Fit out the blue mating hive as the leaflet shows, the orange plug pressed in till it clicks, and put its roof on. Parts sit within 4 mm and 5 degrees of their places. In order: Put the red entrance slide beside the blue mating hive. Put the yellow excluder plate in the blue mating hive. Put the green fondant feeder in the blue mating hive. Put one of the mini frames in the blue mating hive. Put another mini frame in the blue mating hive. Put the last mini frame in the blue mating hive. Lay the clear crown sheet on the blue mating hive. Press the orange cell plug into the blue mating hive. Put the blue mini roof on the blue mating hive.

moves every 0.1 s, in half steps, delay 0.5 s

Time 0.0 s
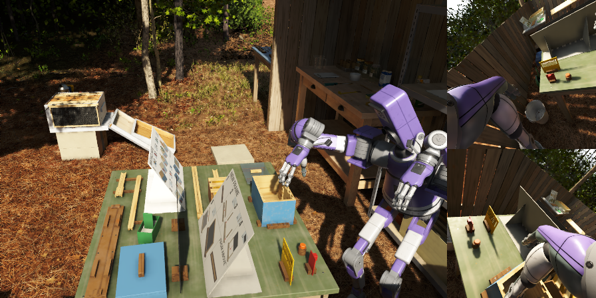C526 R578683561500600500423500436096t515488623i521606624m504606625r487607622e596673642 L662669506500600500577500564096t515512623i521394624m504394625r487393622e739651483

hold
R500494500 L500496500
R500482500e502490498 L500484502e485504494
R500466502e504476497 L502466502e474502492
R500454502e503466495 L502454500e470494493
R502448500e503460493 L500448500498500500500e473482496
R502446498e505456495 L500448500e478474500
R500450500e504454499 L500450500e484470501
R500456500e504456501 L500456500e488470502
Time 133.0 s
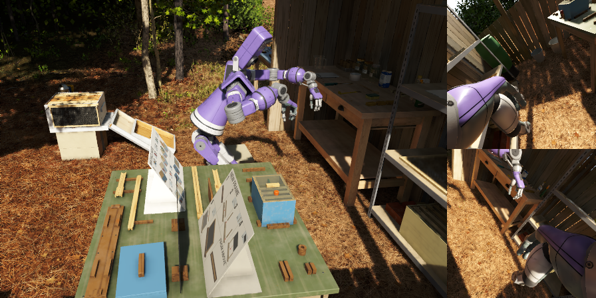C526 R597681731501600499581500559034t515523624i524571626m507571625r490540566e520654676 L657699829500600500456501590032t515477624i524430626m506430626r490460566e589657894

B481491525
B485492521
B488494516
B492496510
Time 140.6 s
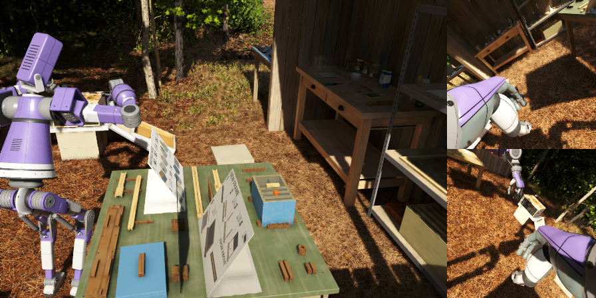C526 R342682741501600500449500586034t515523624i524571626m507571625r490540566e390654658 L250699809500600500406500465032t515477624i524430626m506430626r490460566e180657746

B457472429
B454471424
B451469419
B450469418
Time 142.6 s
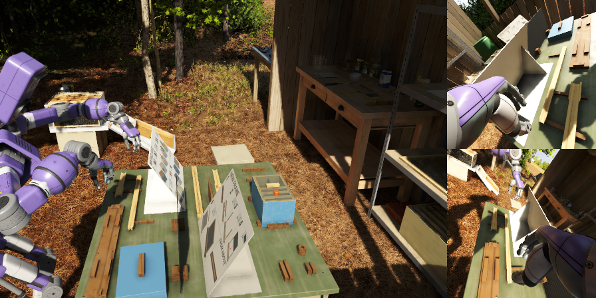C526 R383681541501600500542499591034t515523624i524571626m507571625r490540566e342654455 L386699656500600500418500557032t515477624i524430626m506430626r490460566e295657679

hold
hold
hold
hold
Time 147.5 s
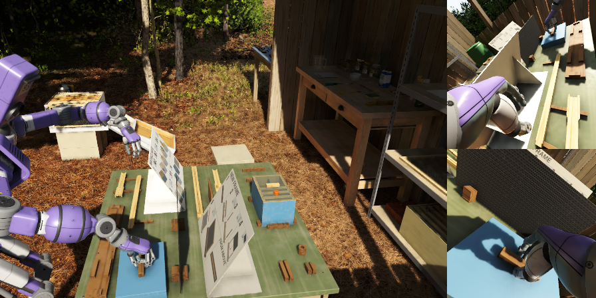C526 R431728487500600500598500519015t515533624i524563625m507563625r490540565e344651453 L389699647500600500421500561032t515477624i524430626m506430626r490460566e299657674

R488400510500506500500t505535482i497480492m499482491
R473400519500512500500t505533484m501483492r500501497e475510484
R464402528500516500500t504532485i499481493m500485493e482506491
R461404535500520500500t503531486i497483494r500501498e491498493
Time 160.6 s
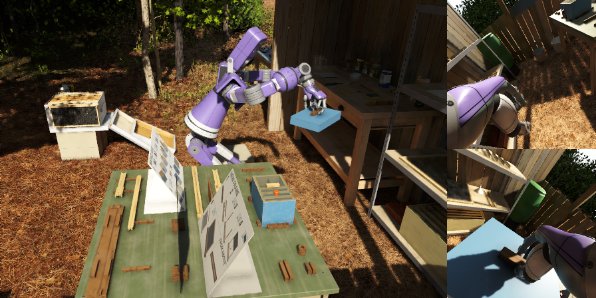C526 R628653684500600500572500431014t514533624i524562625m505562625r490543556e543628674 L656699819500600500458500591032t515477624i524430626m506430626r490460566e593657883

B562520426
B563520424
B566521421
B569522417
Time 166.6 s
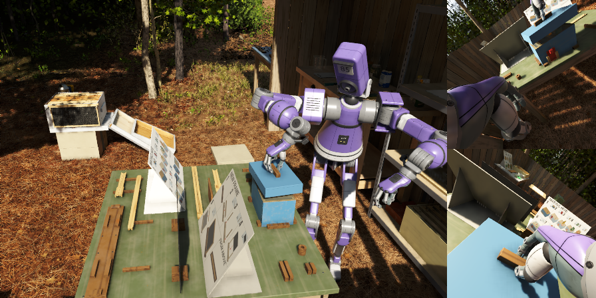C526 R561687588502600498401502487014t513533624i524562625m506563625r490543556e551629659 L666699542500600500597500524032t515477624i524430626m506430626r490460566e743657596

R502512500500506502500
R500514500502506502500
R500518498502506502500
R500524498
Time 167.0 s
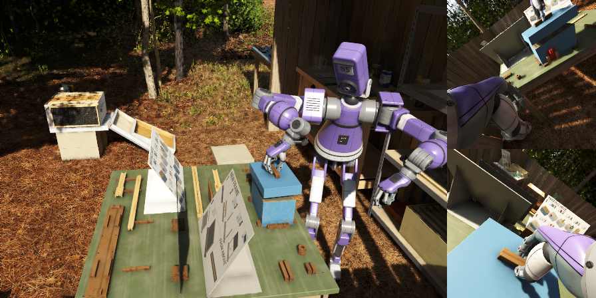C526 R561689588502600498400502490014t513533624i524562625m506563625r490543556e551630658 L666699542500600500597500524032t515477624i524430626m506430626r490460566e743657596

R500526500500502502500t505527489i497486495
R500526500
R500522500
R500516500
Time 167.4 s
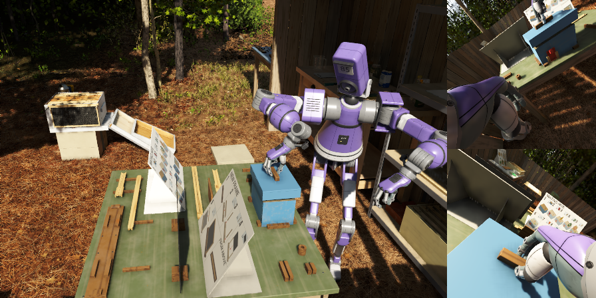C526 R561692588501600499400500495014t513533624i524562625m506563625r490543556e552631656 L666699542500600500597500524032t515477624i524430626m506430626r490460566e743657596

R500508500
Rt506528488m499486494
hold
hold
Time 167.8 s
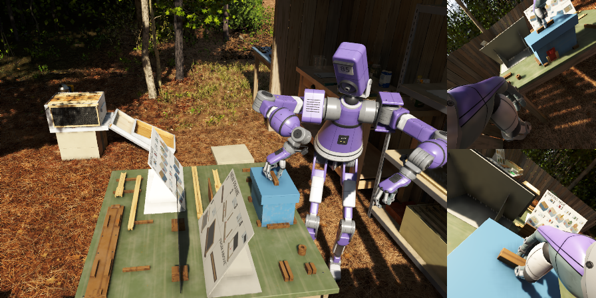C526 R561698588500600499400500495014t513533624i523562625m506563625r490543556e553632654 L666699542500600500597500524032t515477624i524430626m506430626r490460566e743657596

Rt503515495i499493497m500493497
Rt501500500i500499500m501500500
Rt500499500i500501500m500501500
Rt500499500i500501500m500501500
Rt500499500i500502500m500502500
Rt500498500i500503500m500502500
Rt501492500i500507500m500507500r500499504
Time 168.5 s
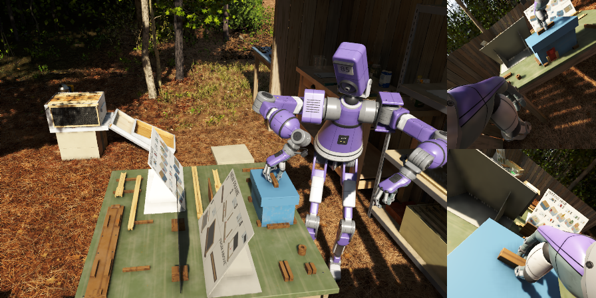C526 R561699588500600499400500495016t513532624i523562625m506564625r490543556e553633654 L666699542500600500597500524032t515477624i524430626m506430626r490460566e743657596

Ri500505500m500505500r500497506
Rm500502500r500498508
R500496502t501498500i501502500m500501500
R496468503t501494500i501507500m500506500r500500504
R487440506t501488500i500512500m500512500
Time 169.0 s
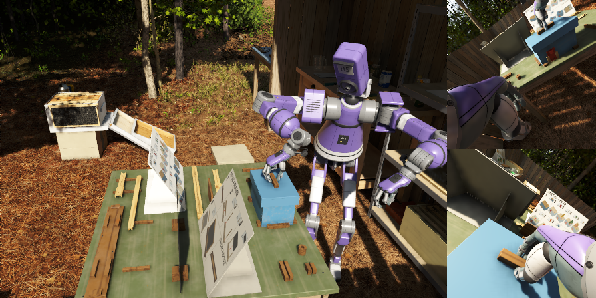C526 R561699588500600499400500496022t513530624i523566625m506567625r490543556e553633654 L666699542500600500597500524032t515477624i524430626m506430626r490460566e743657596

R458432515t500484500i500516500m500516500e484488539
R431440524t500486500i500513500m500513500r500500501
R412452531
R410462531
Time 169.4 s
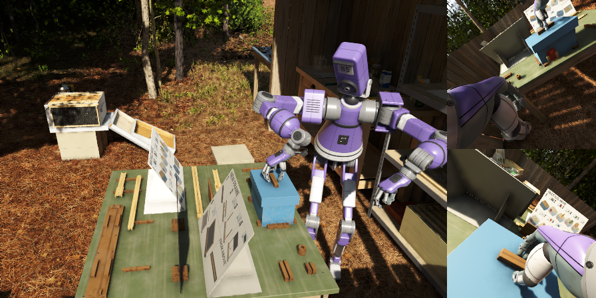C526 R561698588500600499400500495033t514523624i524571625m506571625r490540564e553632655 L666699542500600500597500524032t515477624i524430626m506430626r490460566e743657596

R406466534
R406466534
R414468531
R425474527
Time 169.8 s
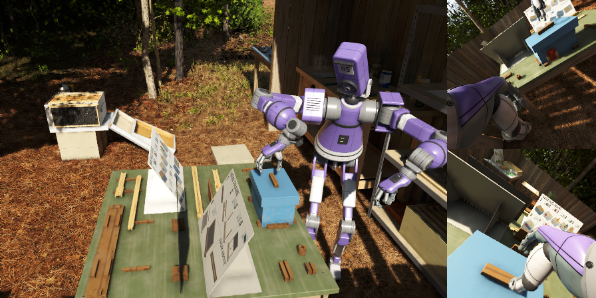C526 R551685591500600499400500496067t515506624i524588626m506588625r490540566e549630665 L666699542500600500597500524032t515477624i524430626m506430626r490460566e743657596

R442480520
R458484515
R477490508
hold
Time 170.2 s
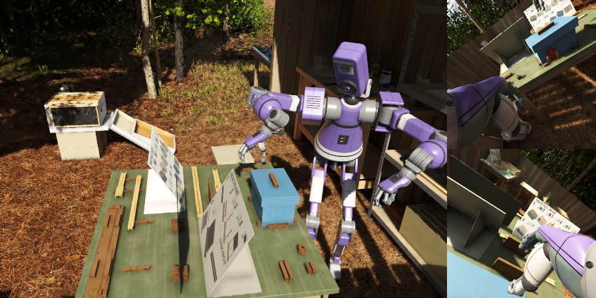C526 R532678598500600499400500495070t515504624i524589626m506589625r490540566e545632676 L666699542500600500597500524032t515477624i524430626m506430626r490460566e743657596

hold
hold
hold
hold
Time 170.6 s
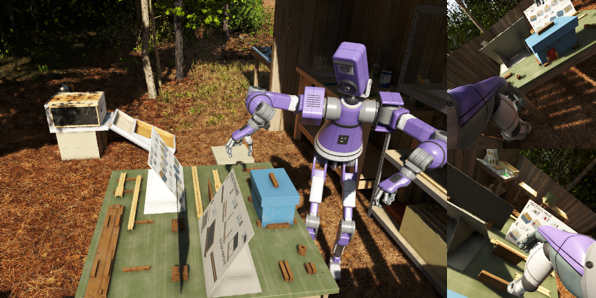C526 R521674602500600499400500495070t515504624i524589626m506589625r490540566e544633680 L666699542500600500597500524032t515477624i524430626m506430626r490460566e743657596

hold
hold
hold
hold
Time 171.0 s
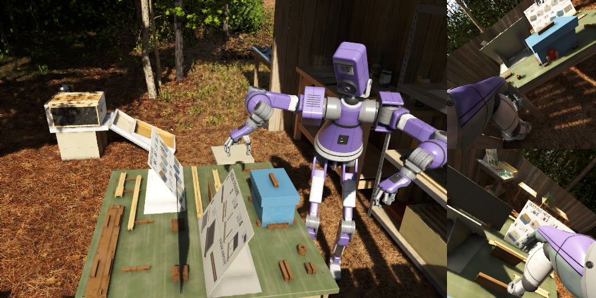C526 R521674602500600499400500495070t515504624i524589626m506589625r490540566e544633680 L666699542500600500597500524032t515477624i524430626m506430626r490460566e743657596

hold
hold
hold
hold
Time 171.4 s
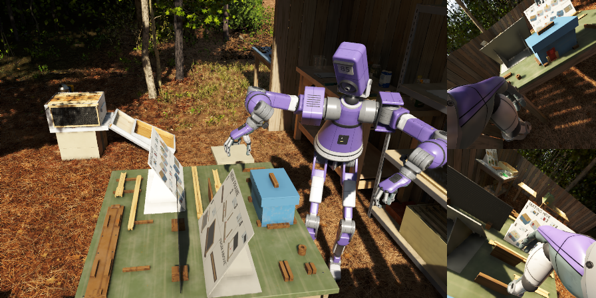C526 R521674602500600499400500495070t515504624i524589626m506589625r490540566e544633679 L666699542500600500597500524032t515477624i524430626m506430626r490460566e743657596

done
